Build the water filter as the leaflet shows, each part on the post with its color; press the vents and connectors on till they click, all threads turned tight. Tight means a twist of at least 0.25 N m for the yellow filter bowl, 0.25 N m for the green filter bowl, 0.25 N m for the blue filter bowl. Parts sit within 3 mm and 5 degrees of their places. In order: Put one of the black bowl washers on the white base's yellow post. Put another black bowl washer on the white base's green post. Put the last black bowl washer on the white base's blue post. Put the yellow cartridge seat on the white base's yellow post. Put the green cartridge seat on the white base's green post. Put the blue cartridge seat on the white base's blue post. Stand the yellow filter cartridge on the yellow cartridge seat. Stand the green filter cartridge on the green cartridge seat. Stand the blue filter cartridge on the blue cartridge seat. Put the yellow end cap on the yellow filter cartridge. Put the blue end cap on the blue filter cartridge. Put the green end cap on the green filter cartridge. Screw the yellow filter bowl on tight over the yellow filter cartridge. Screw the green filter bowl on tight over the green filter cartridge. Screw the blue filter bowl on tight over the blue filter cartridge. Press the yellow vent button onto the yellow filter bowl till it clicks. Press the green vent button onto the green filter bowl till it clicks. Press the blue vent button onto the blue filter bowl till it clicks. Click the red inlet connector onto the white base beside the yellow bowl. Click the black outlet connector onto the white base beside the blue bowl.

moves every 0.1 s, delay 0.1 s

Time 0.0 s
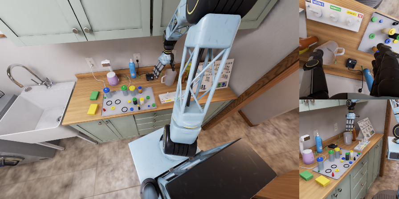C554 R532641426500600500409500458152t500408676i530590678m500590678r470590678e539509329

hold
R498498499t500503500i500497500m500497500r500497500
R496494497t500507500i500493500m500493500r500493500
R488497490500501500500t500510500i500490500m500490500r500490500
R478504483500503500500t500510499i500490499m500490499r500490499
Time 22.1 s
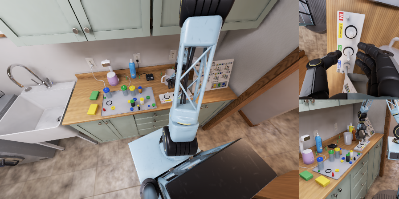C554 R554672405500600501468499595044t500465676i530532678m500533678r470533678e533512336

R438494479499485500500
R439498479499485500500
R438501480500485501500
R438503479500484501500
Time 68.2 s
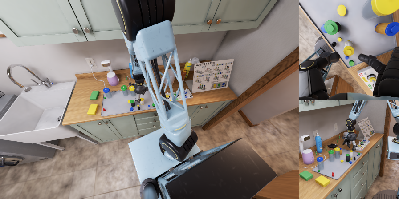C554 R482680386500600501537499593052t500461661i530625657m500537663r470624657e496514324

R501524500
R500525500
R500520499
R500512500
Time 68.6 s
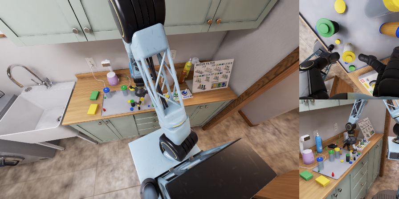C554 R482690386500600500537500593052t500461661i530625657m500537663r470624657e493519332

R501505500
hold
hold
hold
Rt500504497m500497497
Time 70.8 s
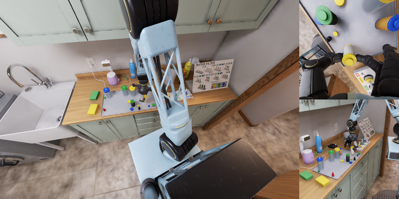C554 R491681388500600500528500596030t500473658i530603673m500526660r470602673e499515329

R558472516500482500500
R559473517500481499500
R560475517500480499500i500497501r500498501
R560476516499481499500
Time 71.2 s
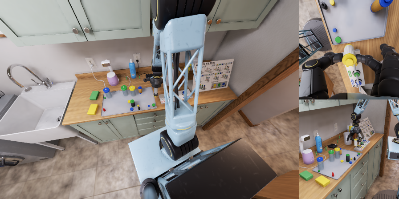C554 R517669396499600501500499600030t500473658i530598675m500526660r470596676e516509325

R557481516499484499500i500497501
R550489515500488499500
R537499511500492499500
R520509505500496499500
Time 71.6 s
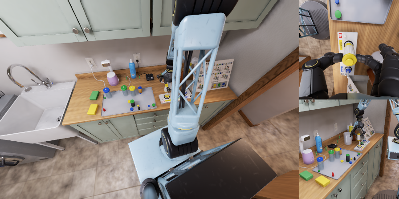C554 R540662403499600500478500598030t500473658i530595676m500526660r470595676e527508325

R507512502
hold
hold
R500500499
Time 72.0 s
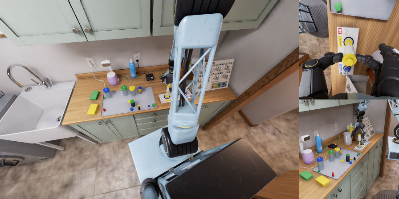C554 R543666403500600500476500597030t500473658i530595676m500526660r470595676e529510329

hold
R499502500
R499504499
R499506498501500500500
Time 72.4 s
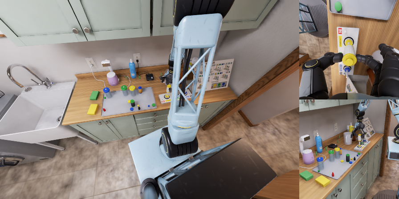C554 R543667403500600500476500597030t500473658i530595676m500526660r470595676e529510330

R500506498
R500507498e497503505
R500510499e496504508
R500516500
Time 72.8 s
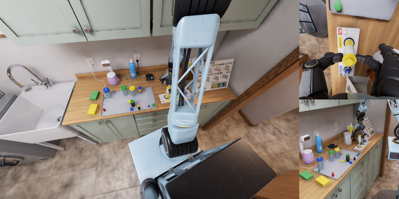C554 R543670403500600501476499597030t500473658i530595676m500526660r470595676e528510331

R500524500
R500526500
R500520500
R500511500
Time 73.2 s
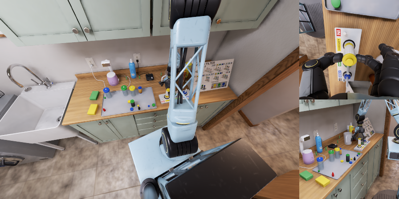C554 R543680403500600501476500597030t500473658i530595676m500526660r470595676e527514339

R500504500
R500501500
hold
hold
Rt500503499m500495499
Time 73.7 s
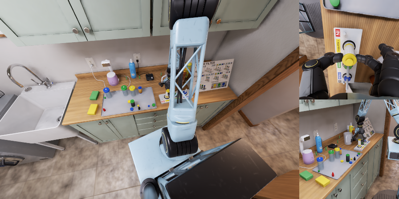C554 R543682403500600501476499597030t500473658i530595676m500526660r470595676e527516342

Rt500501500m500499500
Rt500499500m500501500
Rt500499500
Rt500499500
Rt500498500m500501500
Rt500494501i500502499m500505500r500502499
Rt500489502i500515492m500510502r500515492
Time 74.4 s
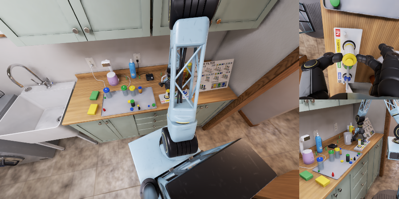C554 R543682403500600501476499597035t500471658i530595676m500529660r470595676e528515341

Rt500490503i500517491m500508503r500517491
Rt500494502i500516490m500504502r500516490
Ri500515489r500515489
Ri500513490r500513490
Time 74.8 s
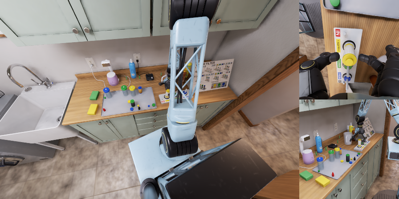C554 R543682403500600501476499597052t500461661i530612667m500537663r470612667e527516341

R500499500i500509493
Ri500505496
R497495499i500503498r500501499
R493488498500502500500
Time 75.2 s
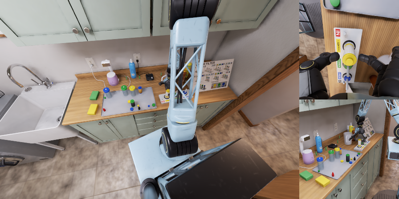C554 R543681403500600501476499597052t500461661i530623658m500537663r470624658e527515341

R480484496500505500500
R461485493500509500500r500502498
R449489490500512500500
R446493488500515500500
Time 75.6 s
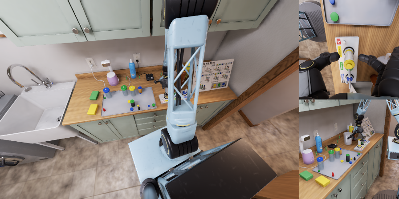C554 R531675400500600501486499599052t500461661i530625657m500537663r470622659e523512334

R447496487500516500500r500503497
R446497487500517501500
R446498486500518501500
R446498485499518501500
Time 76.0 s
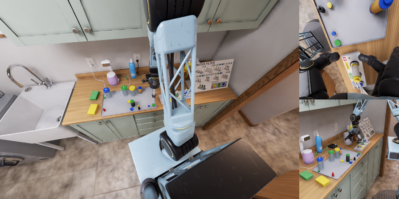C554 R507673394500600501511499599052t500461661i530625657m500537663r470622659e512511327

R447499485499518501500
R446500485500518501500
R443501483500518500500
R441503483500517500500
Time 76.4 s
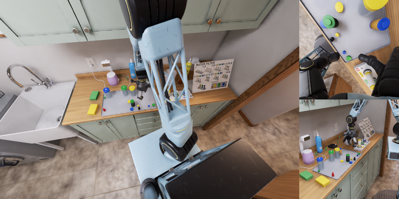C554 R484673387500600500538499592052t500461661i530625657m500537663r470622659e501511320

R445507484500514501500
R454510486500511501500
R472514492500506501500
R488515497
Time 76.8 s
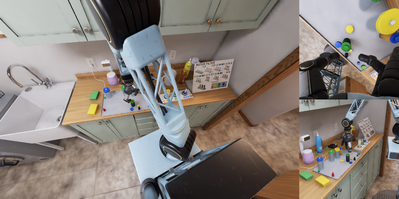C554 R462676380501600500556499583052t500461661i530625657m500537663r470622659e488514316

R498510500
R501502500500500501500
hold
hold
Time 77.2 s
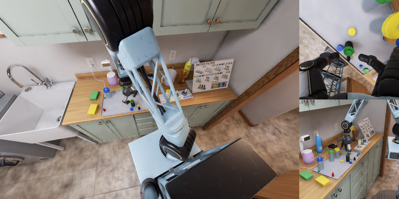C554 R460680380500600500556500583052t500461661i530625657m500537663r470622659e485516318

R501509500
R501518499
R500524499
R501525500
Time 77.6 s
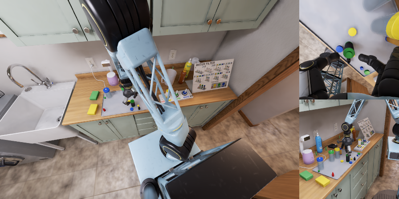C554 R460685380500600500556500583052t500461661i530625657m500537663r470622659e483518320

R501519500
R500512500
hold
hold
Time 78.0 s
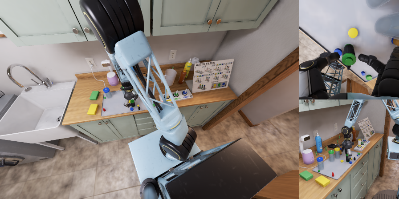C554 R460692380500600500556500583052t500461661i530625657m500537663r470622659e479522326

hold
R500500500
Rt500502497m500498497r500502498
Rt500505497m500494497
Rt500509498m500492498
Rt500511499m500490500r500503497
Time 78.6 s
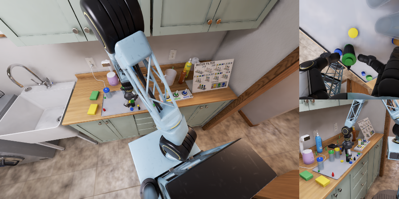C554 R460692380500600500556500583046t500464658i530625657m500533660r470621660e479523326

R500500501m500495500
Rt500506500m500495500
Rt500503499m500496498r500503497
R500500500t500505498i500496503m500492496r500500499
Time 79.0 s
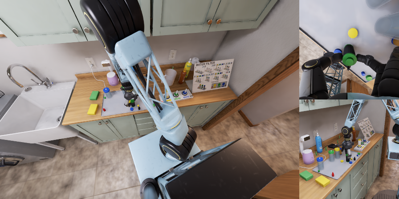C554 R460692380500600500556500583034t500472658i530625657m500528661r470621661e479523326

Rt500506497i500492507m500489495r500496503
R500499500i500492506r500494505
R500497500i500492506r500494504
R501491500i500492506r500496503
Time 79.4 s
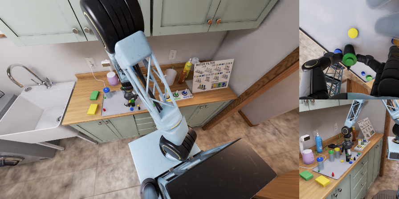C554 R460692380500600500556500583032t500472658i530617664m500528660r470613667e479523326

R503485500i500492505r500497502
R514478502500498500500i500492505r500495503
R528473506500495500500i500492505r500497502e523484488
R542471510499492500500i500492505r500497502e532482490
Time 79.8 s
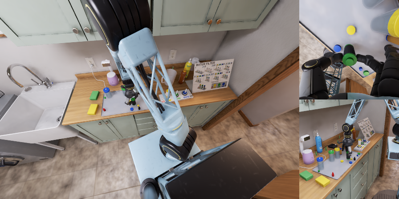C554 R465685381500600501554500584032t500472658i530607670m500528660r470607671e484519323

R551472511499490499500i500492505r500497502
R556474512500489499500r500498501
R557475512500487500500
R558477511499486500500
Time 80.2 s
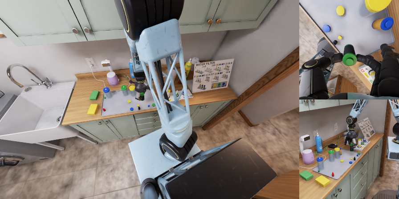C554 R487672386499600501540500591032t500472658i530599675m500528660r470605672e499511319

R558478513500486499500i500500499r500498501
R557479513500485499500
R557480513500485499500
R559482514500485499500i500497501r500497501
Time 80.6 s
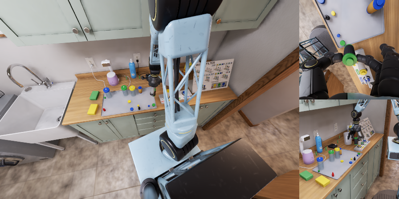C554 R512663391499600500519500598032t500472658i530598675m500528660r470603673e515506316

R559483514500485499500
R559486514499486499500r500497501
R559488516499487499500i500498501r500496502
R559495519500487499500r500495502
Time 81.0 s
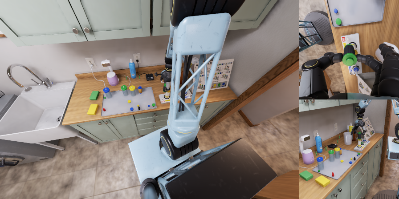C554 R538656398499600500496500600032t500472658i530595676m500528660r470600674e525505317

R558503520500488499500
R552513520500490499500
R543520518500492499500
R527523511501495499500e504513530
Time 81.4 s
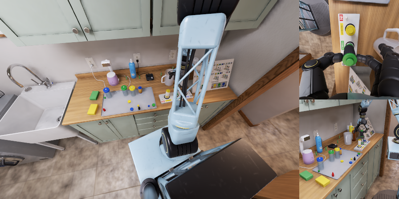C554 R562659407499600499479500598032t500472658i530594676m500528660r470595676e531509328

R511521504501498499500e500509520
R501512501
R500504500
hold
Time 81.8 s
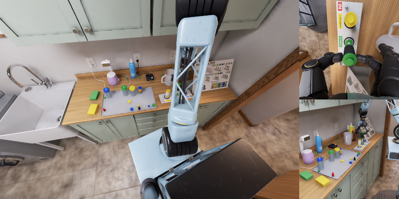C554 R567666409500600500476500597032t500472658i530594676m500528660r470595676e532513337

hold
hold
hold
R500502499501500500500
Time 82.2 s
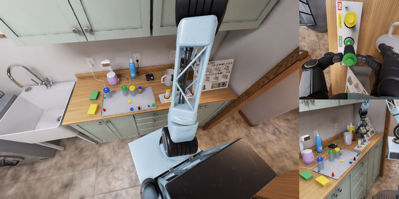C554 R567666409500600500476500597032t500472658i530594676m500528660r470595676e532513337

R499505499
R500507499501500501500
R500508500501500501500
R500509500501500501500
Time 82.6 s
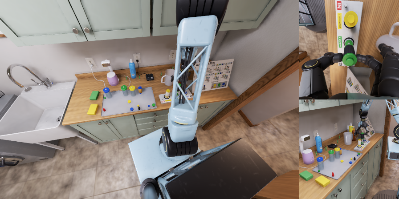C554 R567669409499600501476498597032t500472658i530594676m500528660r470595676e533513338

R499511500
R500519500
R500526500
R500524500
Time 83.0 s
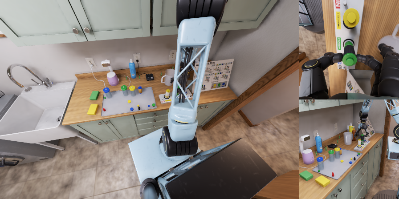C554 R567676409499600502476498597032t500472658i530594676m500528660r470595676e534516342

R500517499
R500508499
hold
R500500500
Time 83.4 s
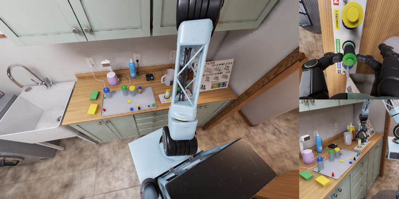C554 R567682409499600502476498597032t500472658i530594676m500528660r470595676e535519348

hold
Rt500504499m500492497
Rt500501499m500497499
Rt500499500m500500501
Rm500501500
Rt500499500
Rt500499500m500501500
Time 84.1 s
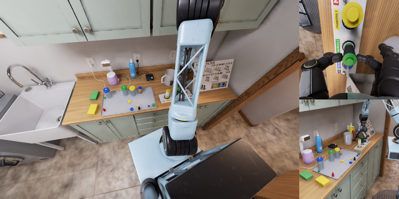C554 R567682409499600502476498597035t500471658i530594676m500529661r470595676e535519348

Rt500497500m500503499
Rt500492501i500510495m500507501r500510495
Rt500491503i500519489m500508503r500517491
Ri500520488m500505503r500517490
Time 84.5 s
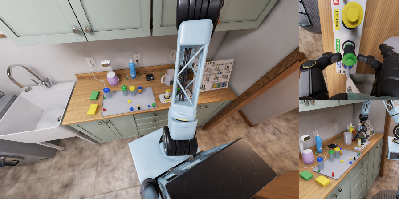C554 R567682409499600502476498597044t500467658i530599674m500534661r470600674e535519348

Ri500519487r500516489
Ri500513491r500514490
Ri500509493r500511492
R500499500r500506495
